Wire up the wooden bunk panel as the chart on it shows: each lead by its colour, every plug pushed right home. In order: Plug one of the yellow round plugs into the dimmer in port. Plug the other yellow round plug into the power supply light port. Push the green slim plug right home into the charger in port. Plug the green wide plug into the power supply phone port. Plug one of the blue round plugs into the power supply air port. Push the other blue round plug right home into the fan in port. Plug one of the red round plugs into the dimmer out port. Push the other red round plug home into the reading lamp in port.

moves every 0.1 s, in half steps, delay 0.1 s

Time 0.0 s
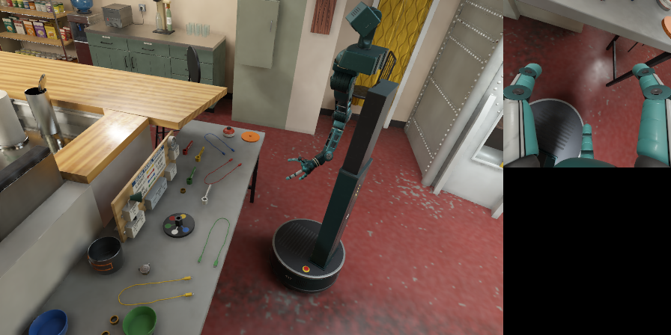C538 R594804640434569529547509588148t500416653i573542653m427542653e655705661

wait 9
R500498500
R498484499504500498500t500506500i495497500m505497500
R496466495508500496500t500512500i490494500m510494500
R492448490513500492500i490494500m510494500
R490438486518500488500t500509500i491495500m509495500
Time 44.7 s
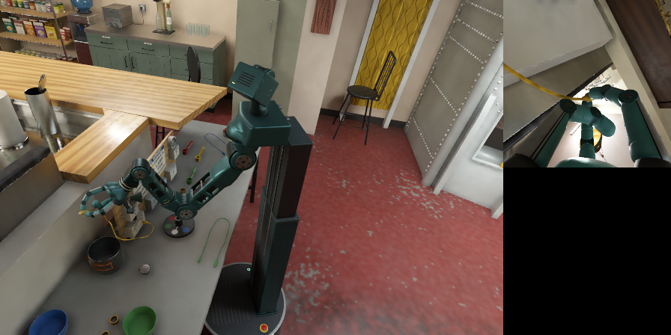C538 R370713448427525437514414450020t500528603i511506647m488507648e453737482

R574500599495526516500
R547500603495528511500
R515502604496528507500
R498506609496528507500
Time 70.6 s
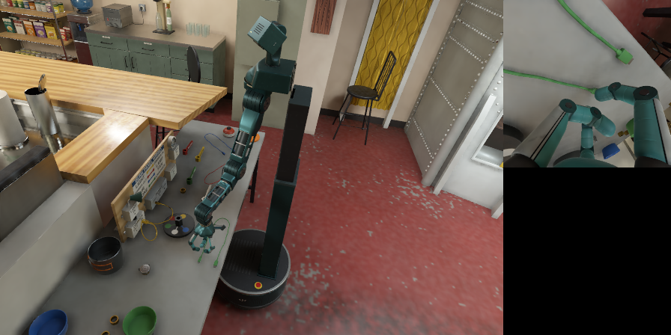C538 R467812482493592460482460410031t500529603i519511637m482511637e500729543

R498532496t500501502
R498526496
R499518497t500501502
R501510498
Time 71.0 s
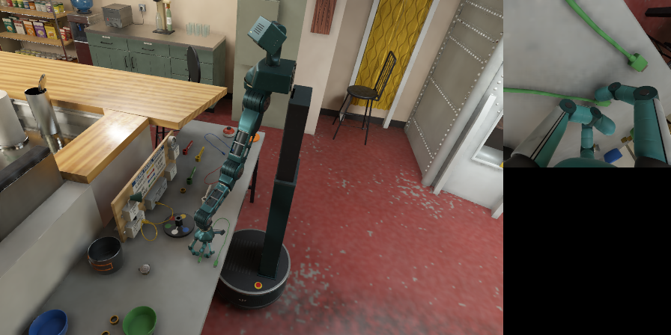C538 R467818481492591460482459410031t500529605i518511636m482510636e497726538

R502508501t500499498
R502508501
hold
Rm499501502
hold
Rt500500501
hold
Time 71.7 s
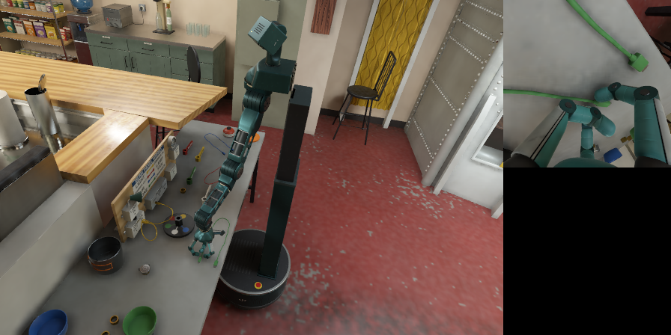C538 R466819481492591460482459410030t500529604i518511635m482510635e497725537

hold
Rt500476527i497498502m503498502
Rt500467532
Ri497498501
Rt500486512i497498501m503498501
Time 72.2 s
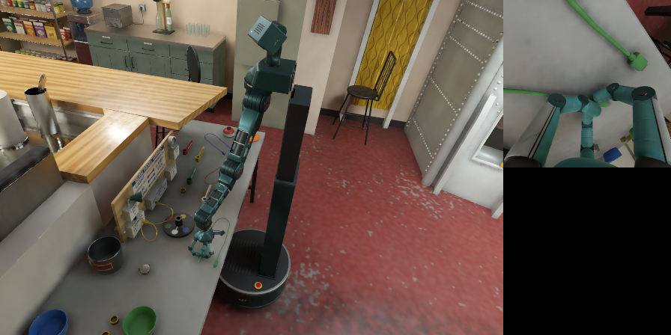C538 R466818480492591459483458411014t500510626i516509636m485509636e497725537

Rt500491509i496497500m505497500
hold
Ri496497500m505497500
Rt500495505i495497497m505497497
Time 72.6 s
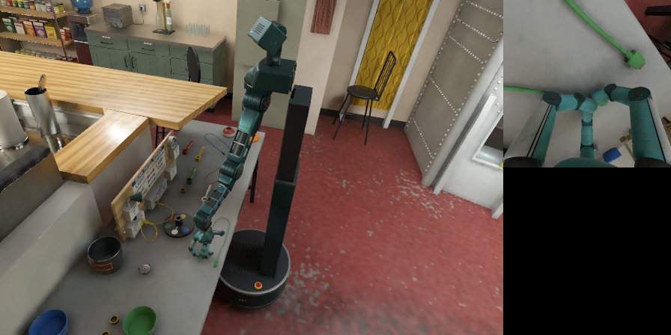C538 R466818480492591460483459410009t500507630i514508637m487508637e496725536

Rt500501501i487493490m513493490
Rt500515486
Rt500515485
Rt500514485
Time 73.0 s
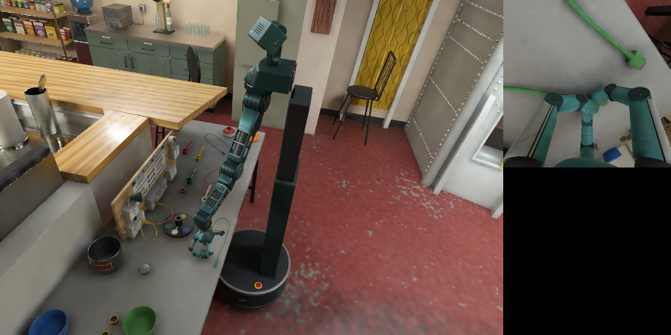C538 R466818480492591460483459411014t500514624i514508637m487508637e497725536

Rt500511486
hold
hold
hold
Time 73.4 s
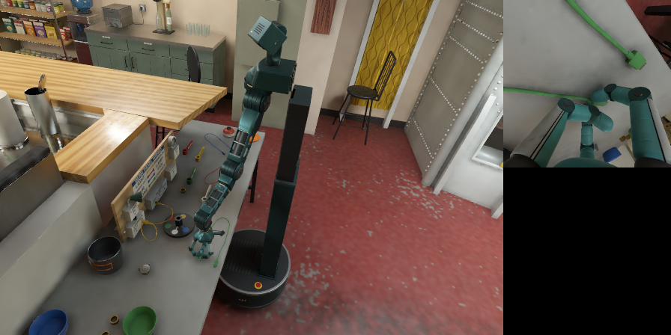C538 R466818480492591459483459411023t500528608i514508637m487508636e497725536

hold
hold
hold
R505508511
R505502511
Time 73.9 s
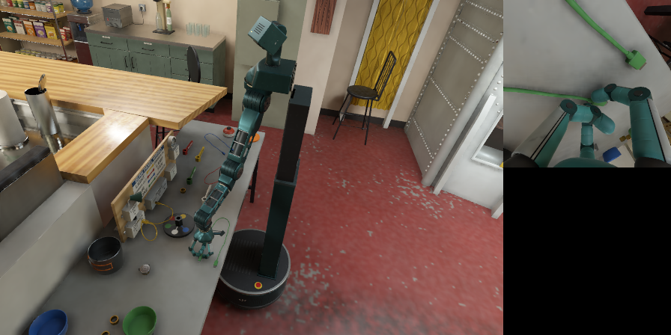C538 R466818480492591459483458411024t500529606i514508637m487508636e497725537

R503486509
R501466506500502500500
R496448509497510501500
R491442521496518502500
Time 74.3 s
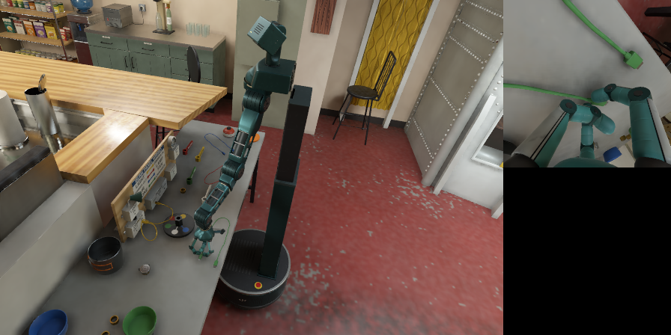C538 R467815481492591460482459410024t500529606i514508637m487508637e499728540

R485444533493528503500
R480448544491540503500
R477450552489548505500
R475452556488550507500
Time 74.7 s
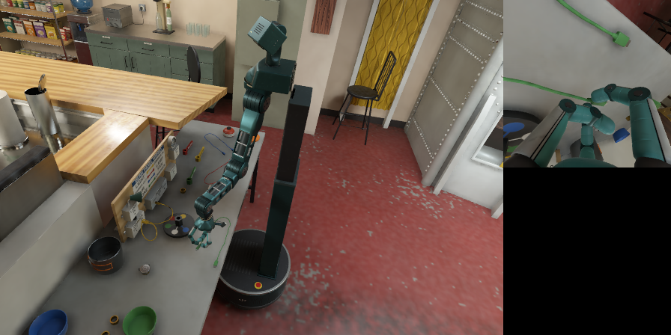C538 R464803487483589459466455417023t500529606i514508637m487508637e503733551

R475454563488550507500
R474454572490550508500
R474454583491548511500
R473456592491546513500
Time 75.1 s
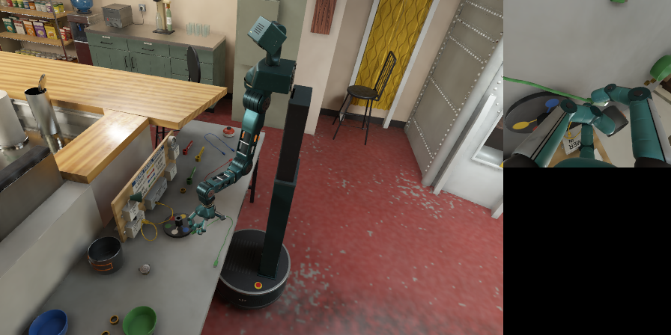C538 R458793500464585461442447438023t500529606i514508637m487508637e510737563

R472456601492548512500
R471454606492548512500
R471456606494548513500
R472458604497548512500
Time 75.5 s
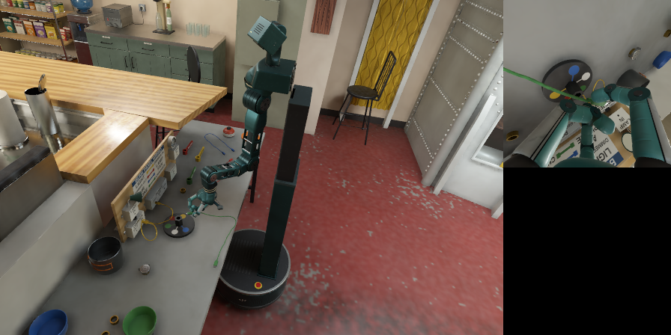C538 R452783521446579472430439463024t500529606i514508637m487508637e518738575

R472462604498548511500
R473468607498546511500
R474474608498544511500
R474476608499540509500
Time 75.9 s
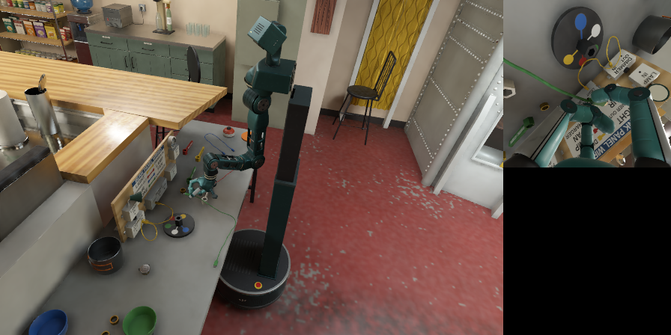C538 R446776540434574488427433486023t500529606i514508637m487508637e526738579

R474478608500538507500
R473478607503538507500
R474484605503536507500
R472488604501532506500
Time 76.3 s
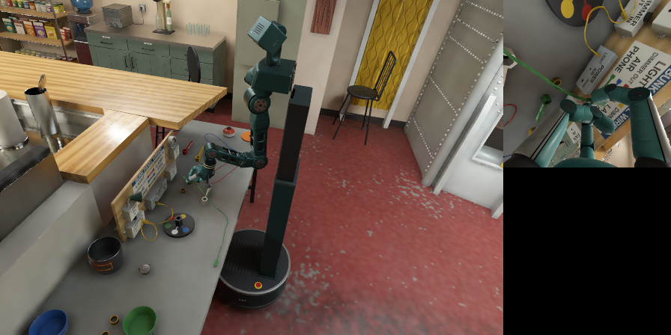C538 R440770566429570509430429510024t500529606i514508637m487508637e529738578

R473500602502524501500
R474514601502516497500
R475528599502508494500
R472536597502500494500
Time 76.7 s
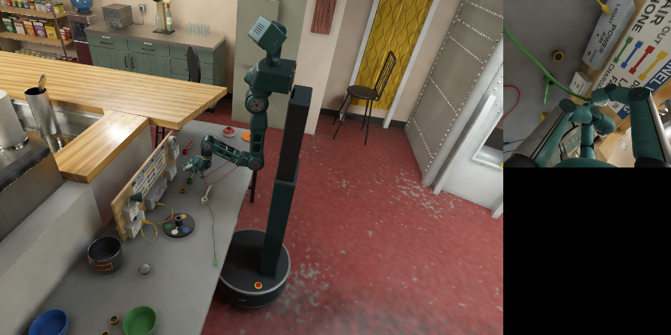C538 R435770588432570522434428522023t500529606i514508637m487508637e525738576

R472546589501496496500
R473552581501494496500
R469562568499492494500
R465568553499490494500
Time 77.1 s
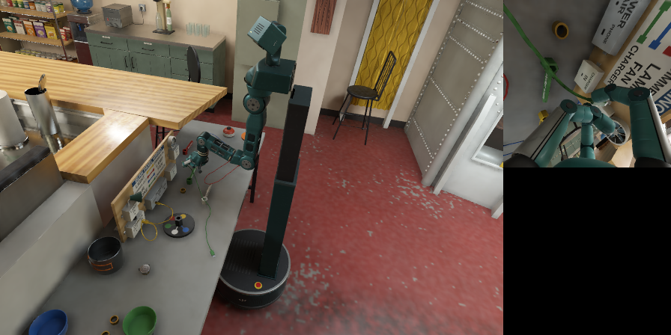C538 R429779607434572520431431521023t500529606i514508637m487507637e517738577

R463570538499490497500
R465568527499490497500
R475552517499492497500
R483532511501494498500
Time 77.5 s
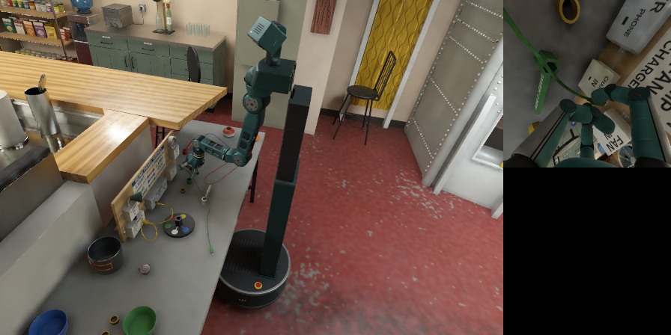C538 R422794616434574515428433517023t500529606i514508637m487507637e507737582

R492516504
hold
hold
hold
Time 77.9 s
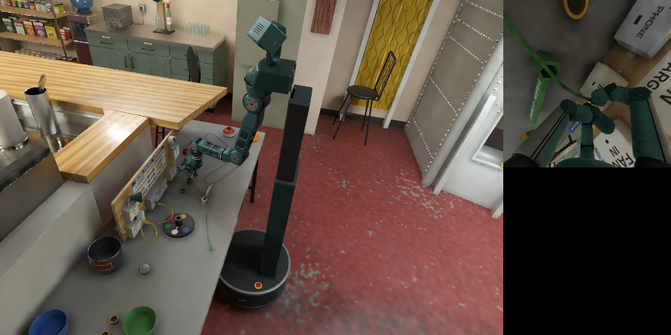C538 R420798617434574513427433515023t500529606i514508637m487507637e504737584

hold
hold
hold
R502508501498500489500
R503518499495500478500
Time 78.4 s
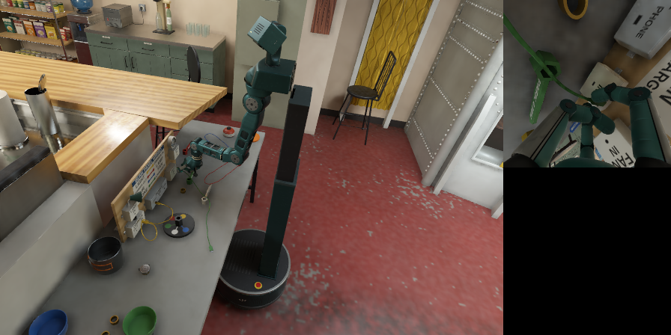C538 R420798617435575513427433515024t500529606i514508637m487507637e504737584

R502530501493498467500
R503540499491498458500
R498538503492498461500
R491528503494500470500
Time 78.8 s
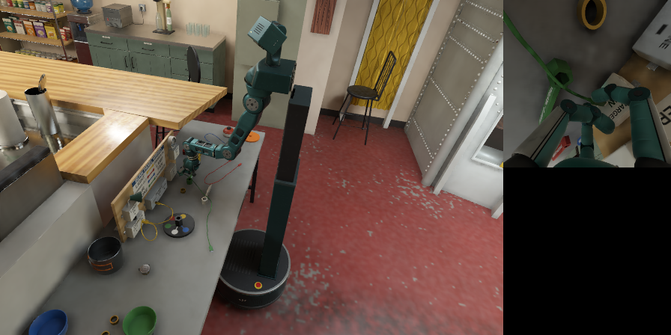C538 R421806617455589509413454517023t500529606i514508637m487507637e493733588

R486516503497500483500
R482506502
R486502503
R492500502
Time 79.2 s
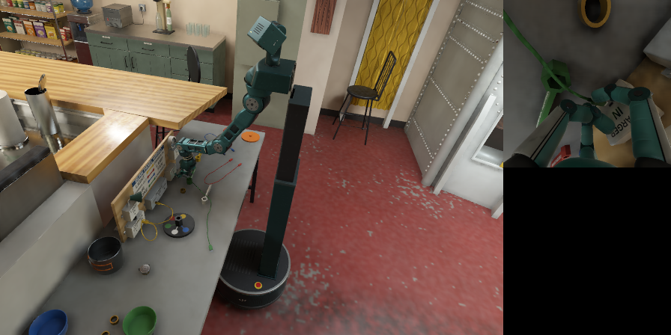C538 R418809618464593507408464517023t500529606i514508637m487507637e481727593

hold
R497500501
hold
hold
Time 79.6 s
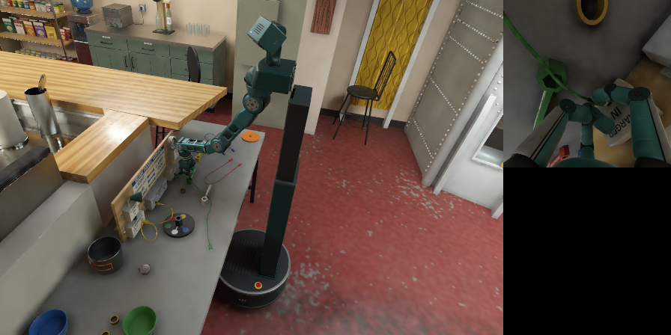C538 R417809618464593507408464517023t500529606i514508637m487507637e479726593

hold
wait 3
R497500501
R494500501
R493500503
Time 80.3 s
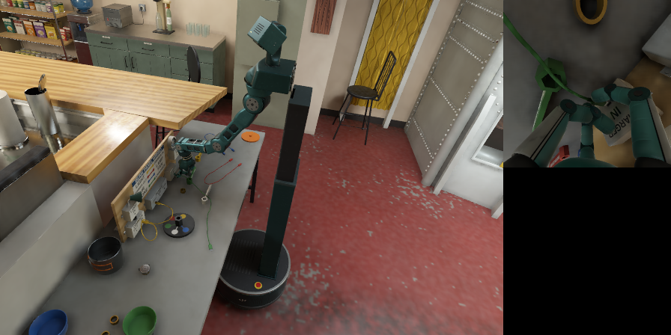C538 R417809618464593507408464517023t500529606i514508637m487507637e479726593

R494500501
R492498502
R492498502
R490498501499500502500
